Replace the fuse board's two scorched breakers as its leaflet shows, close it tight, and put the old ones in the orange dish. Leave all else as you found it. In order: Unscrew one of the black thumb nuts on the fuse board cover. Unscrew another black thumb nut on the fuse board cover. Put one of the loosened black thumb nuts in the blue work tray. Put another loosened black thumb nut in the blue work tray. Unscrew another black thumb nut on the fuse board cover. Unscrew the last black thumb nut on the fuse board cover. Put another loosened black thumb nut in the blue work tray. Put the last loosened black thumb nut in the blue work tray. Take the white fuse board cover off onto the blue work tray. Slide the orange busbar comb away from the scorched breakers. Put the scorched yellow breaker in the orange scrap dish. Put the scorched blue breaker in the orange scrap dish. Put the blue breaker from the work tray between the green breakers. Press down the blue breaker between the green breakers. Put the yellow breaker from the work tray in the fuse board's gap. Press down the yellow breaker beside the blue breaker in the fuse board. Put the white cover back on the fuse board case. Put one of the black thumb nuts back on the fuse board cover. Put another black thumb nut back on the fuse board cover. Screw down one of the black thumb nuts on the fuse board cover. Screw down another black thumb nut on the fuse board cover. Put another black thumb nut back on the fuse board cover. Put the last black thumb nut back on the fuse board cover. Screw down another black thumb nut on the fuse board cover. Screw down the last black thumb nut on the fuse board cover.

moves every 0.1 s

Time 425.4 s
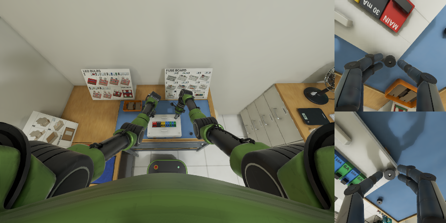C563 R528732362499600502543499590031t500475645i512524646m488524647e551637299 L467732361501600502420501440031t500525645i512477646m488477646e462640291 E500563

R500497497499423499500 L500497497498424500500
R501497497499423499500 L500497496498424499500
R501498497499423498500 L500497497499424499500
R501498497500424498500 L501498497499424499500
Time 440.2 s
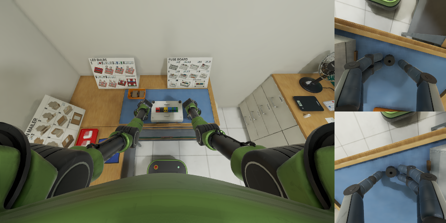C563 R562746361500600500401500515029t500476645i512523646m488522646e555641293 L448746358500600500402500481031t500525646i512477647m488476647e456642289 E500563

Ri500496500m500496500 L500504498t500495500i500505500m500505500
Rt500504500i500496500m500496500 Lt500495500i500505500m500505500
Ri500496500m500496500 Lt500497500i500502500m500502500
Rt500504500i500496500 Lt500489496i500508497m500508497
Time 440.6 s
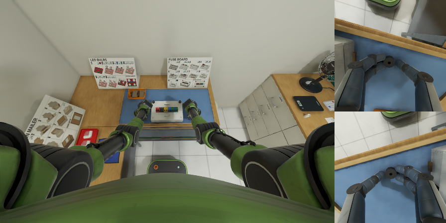C563 R562747361500600500401500515020t500481645i512519646m488517646e554640294 L448747358500600500402500481021t500519645i512481647m488481647e456642290 E500563

Rt500503499i500497499m500497499 Lt500498500i500503500m500503500
Rt500514494i500489496m500488496 Lt500492497i500507498m500507498
Rt500523489i500482493m500481492 Lt500484493i500513495m500513495
Lt500478489i500517493m500517493
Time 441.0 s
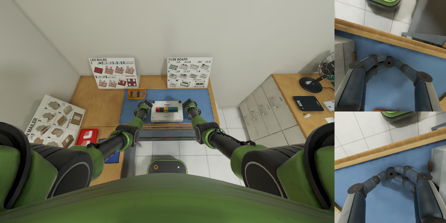C563 R562747361500600500401500515013t500485643i512517646m488514645e554640294 L448747358500600500402500481015t500516644i512484646m488484646e456642290 E500563

Ri500481493 Lt500482492i500515494m500515494
R500496498m500485494 L500496499
R500492498t500518492 L500492499500497499500i500516494
R500486498500494500500i500482492 L500484499500483498500
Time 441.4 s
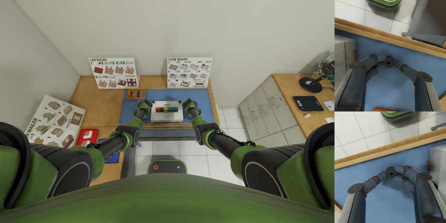C563 R562746361500600500401500515013t500485643i512517646m488514645e555641293 L448746358500600500402500479014t500515643i512484646m488484646e456642290 E500563

R500481498500489500500 L499477499501465496500
R501476498500484500500t500517492m500486494 L499469500502449495500
R500473499500481500500t500517493i500483493 L499464500504438494500
R500470498500478500500 L500461500505432493500
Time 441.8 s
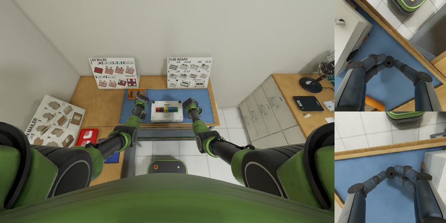C563 R562739361500600500400500498013t500485643i512517646m488514645e556645285 L448737359504600505426507433014t500515643i512484646m488484646e454642290 E500563

R500468498500476500500 L500461500507430493500
R498468498501474500500 L502463500508429495500
R496469498501472500500 L505466499507429496500
R491472498501469500500t500516493m500487495 L510473498503429498500
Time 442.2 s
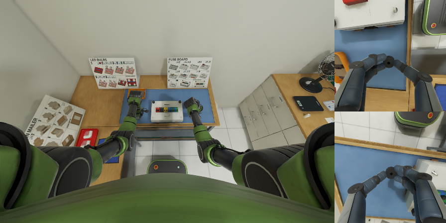C563 R561729361500600500404500470014t500485643i512517646m488514645e557649275 L449726360501599517493517402014t500515643i512484646m488484646e451645285 E500563

R487475498500467499500 L515481497499429498500
R483479498500466499500i500484493 L520488497495430498500
R479483498500466500500 L522493496493430496500
R476488498500466500500t500516494 L523495495493431494500
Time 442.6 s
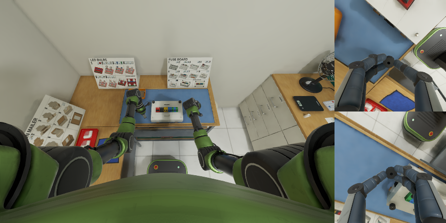C563 R556723361500600499421500438014t500485643i512517646m488514645e557651267 L454722359492599510563513423014t500515643i512484646m488484646e450646283 E500563

R474491497501467500500 L524496495494430493500
R473494496501467500500 L524496494496430493500
R472494496501468501500 L524495495498430494500
R472495497500468501500t500515494i500485495m500489496 L524496495499430494500
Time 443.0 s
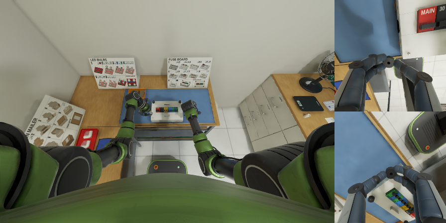C563 R547721360500600500448500415014t500484644i512516646m488513645e558652262 L462721358494600501599506486014t500515643i512484646m488484646e450648276 E500563

R472496497500468501500i500486495 L525496496501430495500t500484493
R473496498500469500500t500514494m500490496 L525496496502429496500
R475496497500471500500t500513495i500487495 L525496497502430497500
R477496497501473500500m500490496 L523496498503435498500
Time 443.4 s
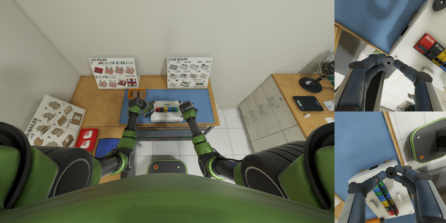C563 R539720359501600499478500402014t500484644i512516646m488514646e558652260 L469720357498600498582503558014t500515643i512484646m488484646e451651264 E500563

R479496497501476501500m500491496 L520496498503443498500
R485497498501483501500t500512495 L515497499503460499500
R491498499500490501500 Lt500484494i500517493m500515494
hold
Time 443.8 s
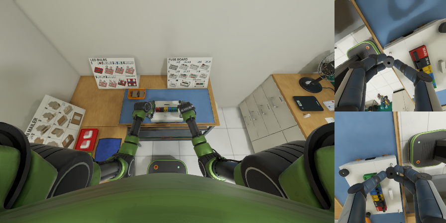C563 R534719359500600500496500400014t500484644i512516646m488514645e558652259 L473719358500600500551500586014t500515644i512484646m488484646e452652258 E500563

Rt500514494i500486494m500490496
hold
Rm500489496 Lt500484494i500515494m500513495
Rt500515494 Lt500485494
Ri500485494 Lt500486494i500514494m500512495
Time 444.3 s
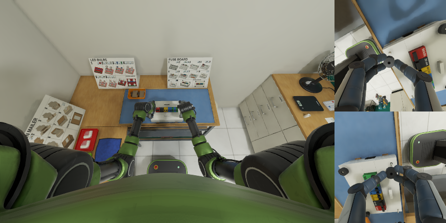C563 R534719359500600500497500400014t500484644i512516646m488514645e558652259 L474719357500600500550500587014t500516644i512484646m488485646e452652257 E500563

Lt500486495m500511496
R500500499 Lt500487495i500513495
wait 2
Rt500514494i500486494 Li500512495
Lt500487495m500510496
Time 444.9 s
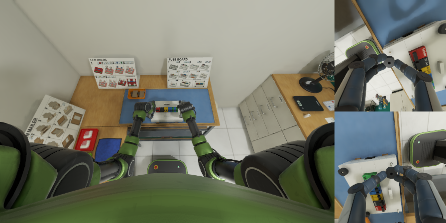C563 R534719359500600500497500400014t500484644i512516646m488514645e558652259 L474719357500600500550500587015t500516644i512484646m488485646e452652257 E500563

R500501499 L500501499
R500510498 L499510500
R500520498 L499520500
R500524498 L499524500
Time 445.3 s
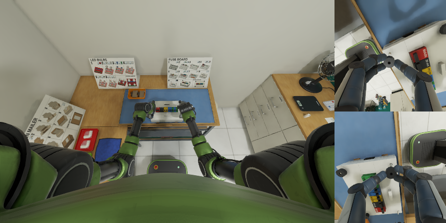C563 R534722359500600500497500400014t500484644i512516646m488514645e558652260 L473722358500600500550500587015t500516644i512484646m488485646e452652258 E500563

R500522499 L499523500
R500517499 L500517500
R500512499 L500513499
R500507498
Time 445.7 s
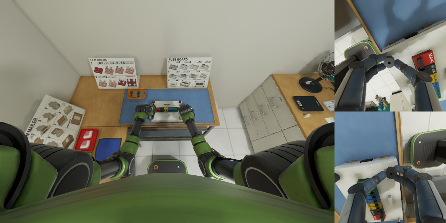C563 R534728359500600500497500400014t500484644i512516646m488514645e557652260 L473728358500600500550500587015t500516644i512484646m488485646e453652259 E500563

hold
R500502498 L500501499
hold
Rt500515494i500485494m500488496
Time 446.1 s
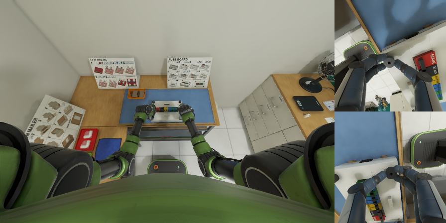C563 R534729359500600500497500400014t500484644i512516645m488514645e557652261 L473729358500600500550500587015t500516644i512484646m488485646e453652260 E500563

hold
Rt500516494
hold
hold
R500492499t500515494m500489496
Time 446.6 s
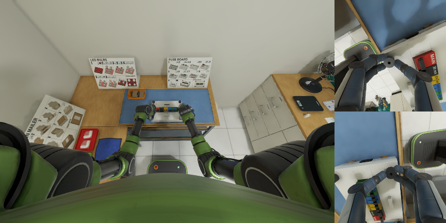C563 R534728359500600500497500400014t500484644i512516645m488514646e557652261 L473729358500600500550500587015t500516644i512484646m488485646e453652260 E500563

R500482499
R500474500
R500471499t500514495i500486495m500490496
R500478499
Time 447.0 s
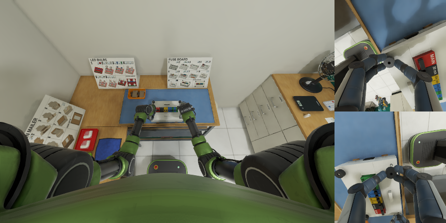C563 R534721359500600500497500400014t500484644i512516645m488514646e558652259 L473729358500600500550500587015t500516644i512484646m488484646e452652259 E500563

R500486499
Ri500487495
hold
Rt500512495i500488495m500491496
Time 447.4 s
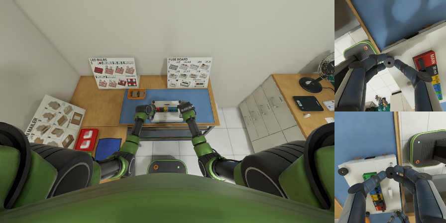C563 R534719359500600500497500400014t500484644i512516645m488514646e558652259 L473729358500600500550500587015t500516644i512484646m488484646e453652260 E500563

hold
Rm500492497
hold
hold
